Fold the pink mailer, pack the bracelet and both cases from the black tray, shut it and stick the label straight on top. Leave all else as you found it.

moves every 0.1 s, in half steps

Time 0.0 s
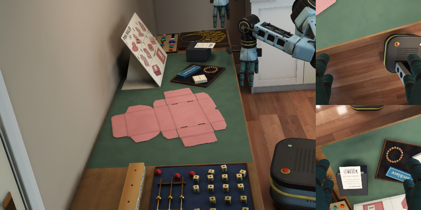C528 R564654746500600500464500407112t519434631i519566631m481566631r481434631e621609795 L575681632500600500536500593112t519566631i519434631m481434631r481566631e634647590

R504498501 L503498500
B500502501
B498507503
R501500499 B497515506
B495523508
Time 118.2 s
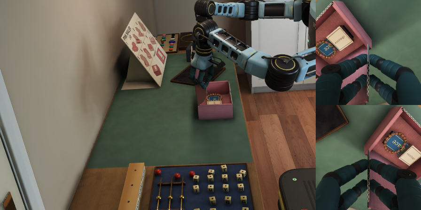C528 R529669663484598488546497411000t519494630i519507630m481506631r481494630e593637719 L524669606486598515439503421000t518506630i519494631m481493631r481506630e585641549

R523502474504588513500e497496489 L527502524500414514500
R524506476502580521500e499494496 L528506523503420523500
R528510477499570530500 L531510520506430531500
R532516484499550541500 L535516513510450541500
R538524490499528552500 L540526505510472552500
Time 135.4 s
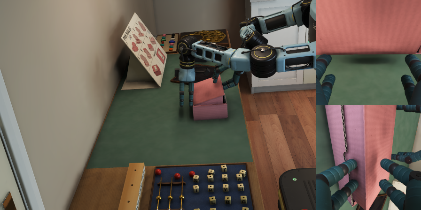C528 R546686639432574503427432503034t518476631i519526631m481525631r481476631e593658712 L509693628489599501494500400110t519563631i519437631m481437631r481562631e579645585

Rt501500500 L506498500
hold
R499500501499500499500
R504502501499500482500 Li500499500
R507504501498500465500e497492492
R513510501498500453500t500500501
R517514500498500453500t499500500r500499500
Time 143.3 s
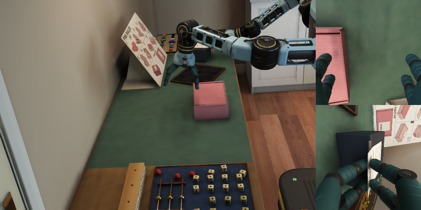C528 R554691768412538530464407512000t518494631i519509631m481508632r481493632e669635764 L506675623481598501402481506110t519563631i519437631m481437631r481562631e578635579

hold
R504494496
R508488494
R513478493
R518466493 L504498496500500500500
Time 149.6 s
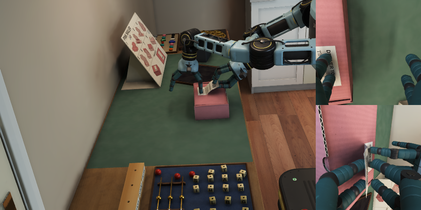C528 R542686639413550504450413500012t518487631i519515631m481514632r481487631e598669712 L510690641484599501401484506110t519563631i519437631m481438631r481562631e580641594

R497494500t500475498i500515500r500475498 Lm500498500
R496494501t500479498i500510500r500478498
R496494501t501488499m500505500r500486499e496490501
R496494501t501495500i500497500m500497500r500496500
R497494500t500512500i500483496m500483496r500518498
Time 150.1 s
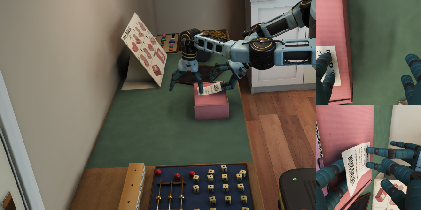C528 R541685639413550504450413500049t519462629i519527631m481528631r481463630e597667712 L510690641484599502401484506110t519563631i519437631m481437631r481562631e580641593

R497494500t500525496i500469488m500468488r500536491
R496494501t500534490i500460477m500460477r500547480 Lm500497499
R496494501t500519494i500476486m500476486r500530487 Li500499499
Rt500509499i500491498m500490497r500514496
R503494497t500501503i500502505m500499503r500505501 Li500505501m500503501
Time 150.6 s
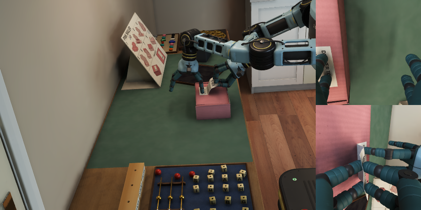C528 R540684640414550504450413500000t519487627i519499622m481501623r481489626e597667712 L510690641484599501401484506112t519563631i519433629m481432629r481562631e580641593

Rt500498503i500505505m500503504r500501502 Li500506502m500505502
Rt500494502i500508504m500507504r500496502
Rt500492502i500509504m500508504r500493503 Li500506503m500506502
Rt500494502i500509504m500508504r501493502 Li500507503m500507503
Rr501494502
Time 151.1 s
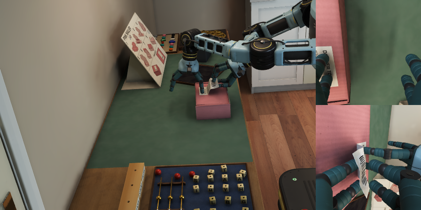C528 R541683640413550504450413500013t519480630i519510629m481509629r481484630e597667712 L511690641484599501401484506112t519563631i519434630m481434630r481562631e580641593

Ri500503501m500503501r501497501 Li500508503m500508503
Rt500501499i500498499m500499499r500501500 Li500508503
R501498499t500500499 Li500508503m500509503
R503498500t500498500i500500499m500500499r500499500 Li500509503
R504496499t500495500i500504500m500503500r500496500 Lm500509503
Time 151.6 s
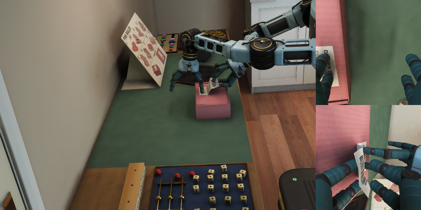C528 R541683639413550504450413500013t519480630i519509628m481510629r481484630e597667712 L511690641484599501401484506112t519563631i519435631m481435630r481562631e580641593

Rt500483501i500521502m500521502r500483501 Li500509503m500509503
R503498500t500480500i500521502m500521502r500480500 Li500509503m500510503
Rt500481500i500518502m500518502r500480500
Rt500487500i500510501m500510501r500485500 Li500510503m500510503
R500500500t500493500r500490500
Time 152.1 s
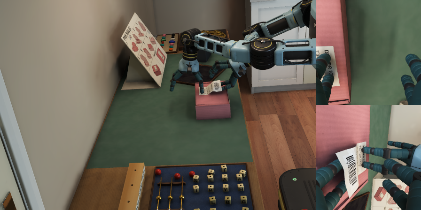C528 R541683639413550504450413500060t519456631i519532631m481532631r481460630e597667712 L511690641484599501401484506111t519563631i519436631m481436631r481562631e580641594

Rt500504500i500493499m500493499r500506500 Lm500510503
Rt500518499i500478495m500478495r500525497
Rt500529496i500464487m500464487r500541490 Li500510503m500511503
Rt500529493i500464483m500464483r500541485
R500500500t500512497i500485493m500484493r500520493
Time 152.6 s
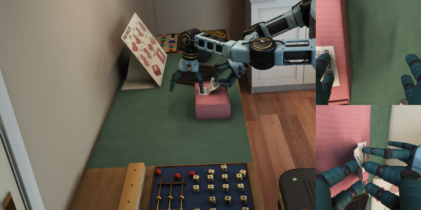C528 R541683640414550504450413500000t519483627i519498620m481501621r481488627e597667712 L511690641485599501401485506111t519563631i519436631m481436631r481562631e580641594

R503498497t500507499i500495501m500495501r500512496
Rt500501502i500505507m500502505r500505500 Li500511503
Rt500498502i500507507m500504505r500501501 Lm500512503
Rt500495503i500507505m500506504r500498502 Li500511503
Rt500494502i500508504m500507503r500497501
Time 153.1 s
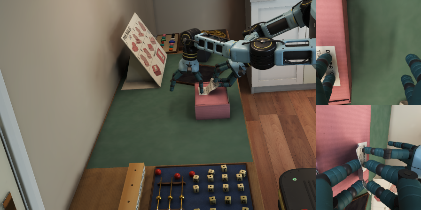C528 R541683639413550504450413500008t519481630i519505627m481505627r481486629e597667712 L511690641484599501401484506109t519563631i519438631m481438631r481562631e580641593

Ri500507503m500507503r500496501
Ri500506502r500497501 Li500508502m500509502
Rt500499500i500501500m500501500r500499500 Lm500508502
Rt500502500i500496499m500497499r500502500 Li500507502
Rt500499500i500498499m500499499r500499500 Lm500507502
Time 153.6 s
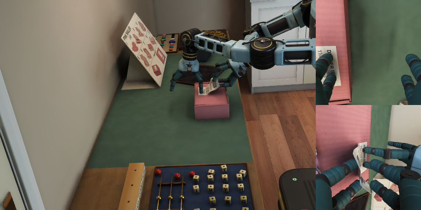C528 R541683639413550504450413500014t519479630i519509629m481509629r481484630e597667712 L511690641484599501401484506108t519563631i519439632m481439631r481562631e580641594

Rt500497500i500501499m500502499r500497500 Li500506502m500506502
Rt500489500i500516501m500515501r500488500
Rt500479500i500525502m500524502r500478500 Li500505502
Rt500478500i500523502m500522502r500476500 Lm500505502
Rt500482499i500516501m500516501r500478500
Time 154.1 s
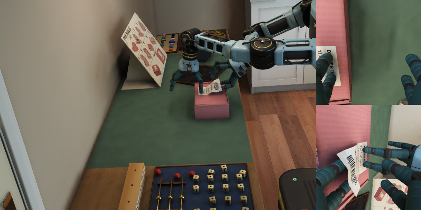C528 R542683639413550504450413500056t519458631i519530631m481530630r481463630e597667712 L511690641484599501401484506109t519563631i519439632m481439632r481562631e580641594

Rt500489499r500485500 Li500504501
Rt500497500i500498500m500498500r500496501 Lm500504502
Rt500510500i500486498m500487498r500516500
Rt500523499i500472493m500472493r500534495 Li500504501
Rt500532495i500461484m500461484r500546486 Lm500504501
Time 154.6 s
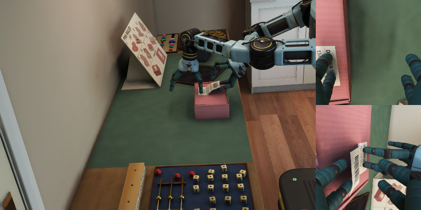C528 R541683639413550504450413500033t519468630i519517628m481517628r481475629e597667712 L511690641484599502401484506109t519563631i519438632m481438632r481562631e580641593

Rt500501501i500514502m500514502r500495501 Li500503501
Rr500480504 Lm500504501
Ri500534508m500531508r500471505
Ri500516502r500477501
Rr500485499
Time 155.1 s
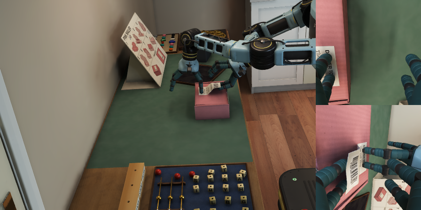C528 R541683639413550504450413500057t519463631i519536632m481535631r481459632e597667712 L511690641484599501401484506110t519563631i519438631m481437631r481562631e580641594

hold
Rr500496500 Li500503501
Rr500499500
Rr500501500
Rt500502500r500503500
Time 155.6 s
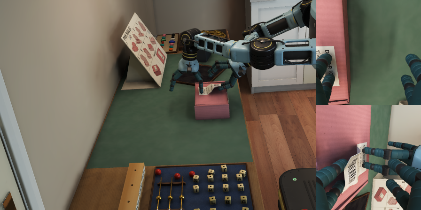C528 R541683639413550504450413500058t519463631i519537631m481536631r481455631e597667712 L511690641484599501401484506110t519563631i519437631m481437631r481562631e580641594

Rr500505500
Rr500506500
Rt500500499r500506500
Rr500506500
Rr500506500
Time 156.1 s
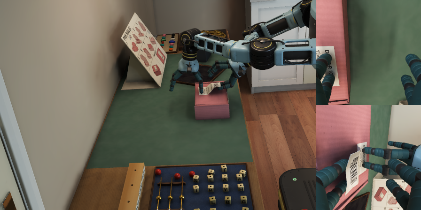C528 R541683639413550504450413500056t519465631i519537631m481536631r481460631e597667712 L511690641484599501401484506110t519563631i519437631m481437631r481562631e580641594

Rr500506500 Li500502501
Rt499498500
Rr500504500
R500500500 Lm500505501
hold
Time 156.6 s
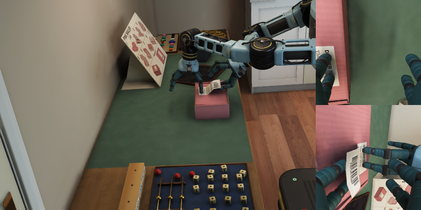C528 R541683639413550504450413500057t518464631i519537631m481536631r481465631e597667712 L511690641484599501401484506110t519563631i519437631m481437631r481562631e580641594

hold
R504498499t500499501 Lm500505502
R508494497r500501501 Lm500505502
R510492496r500500501
R510492496t501500500
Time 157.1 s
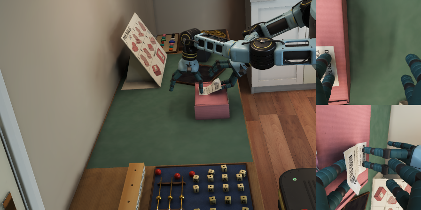C528 R542682639413550504450413500058t518463632i519537631m481536631r481465632e597667712 L511690641484599501401484506111t519563631i519437631m481437631r481562631e580641594

R513492496
R516494496r500499500 Li500503502
R516496496
R514496497r500499499 Lm500509503
R514496497 Li500507503
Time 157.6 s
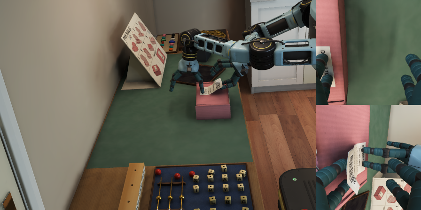C528 R544682639413549504450413500058t519463632i519537631m481536631r481464632e597667711 L511690641484599501401484506112t519563631i519432630m481434630r481562631e580641593

R514496497t500501499 Li500509503m500510503
R516496499r500500499 Li500510503m500512504
R516496499r500500499 Li500512503
R516494499 Li500513503m500513504
R514496500 Li500512503m500513504
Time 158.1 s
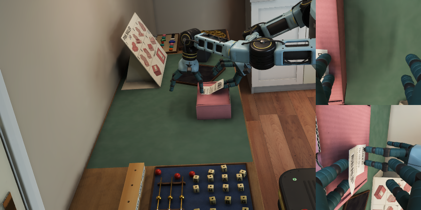C528 R546681638413549504451413500057t519464631i519537631m481536631r481463631e597667711 L511690641484599501401484506110t519563631i519438631m481437631r481562631e580641593

Rr500501499
hold
Li500506502
Li500505502m500507502
R501500499 Lm500506502
